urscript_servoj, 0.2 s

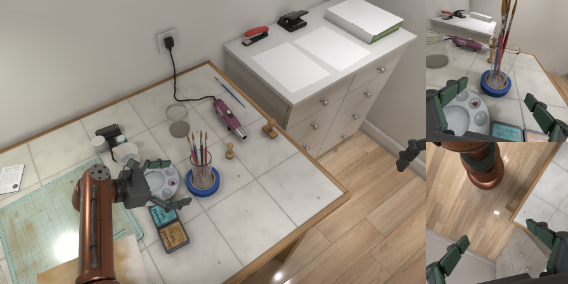R joints 107 39 -75 87 -74 93 -109, 510 23 1057, 0 0 -100, 0 100 0, 138. L joints -2 70 16 69 128 -77 98, 499 632 835, 56 -66 -50, -76 -64 0, 138. Torso joints 338. Camera 92 428 1617, 59 14 -80, 20 -98 -2
servoj([1.8681, 0.6864, -1.3108, 1.5177, -1.2838, 1.6287, -1.9024]) # right
rq_move(0) # right
servoj([-0.0312, 1.2167, 0.2719, 1.2107, 2.2280, -1.3464, 1.7045]) # left
rq_move(1) # left
set_torso([0.338])

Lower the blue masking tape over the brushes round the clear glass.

servoj([-0.0510, 1.2404, 0.3061, 1.1796, 2.2500, -1.3931, 1.6921]) # left
